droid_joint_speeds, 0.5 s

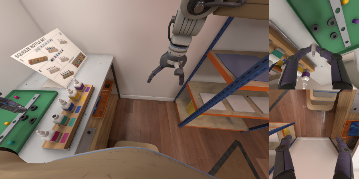R joints 121 5 -103 84 -84 31 77, 398 -100 1067, 0 0 -100, 0 100 0, 126, tips 0 -74 146, 0 74 147. L joints 121 26 101 104 69 17 24, 234 593 963, 14 -7 -99, 44 90 -1, 8, tips 0 12 145, 0 -13 146. Torso joints 515. Base. Camera 95 11 1377, 61 7 -79, 11 -99 0

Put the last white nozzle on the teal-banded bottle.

[0.00, 0.00, 0.00, 0.00, 0.00, 0.00, 0.00, 0.00, 0.000, 0.000, 0.000, 0.000, 0.000, 0.000, 0.23, -0.40, 0.06, 0.63, -0.02, 0.38, -1.46, 1.00, 0.000, 0.000, 0.000, 0.000, 0.000, 0.000, -0.001, 0.000, 0.000, 0.000]
